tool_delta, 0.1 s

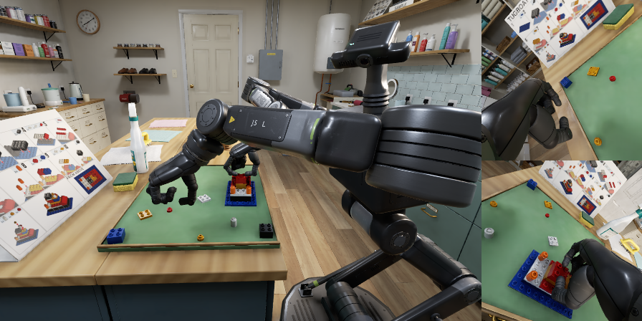R 4 316 684, -5 100 0, -100 -5 0, 10, tips 17 30 105, 18 65 107, 6 45 63, -10 43 56, -22 42 51. L -147 281 457, -4 100 0, 100 4 -3, 12, tips 17 -28 107, 17 -66 108, 6 -44 74, -10 -40 66, -21 -39 60. Base. Camera 392, 0 35 94, 100 -1 0

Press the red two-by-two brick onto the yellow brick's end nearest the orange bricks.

R492503494500500499501t500500500i500501500m500500502r500500501l501500500 L502440521501500487499t500500500i500500500m500500500r500500499l499500499 B500500500
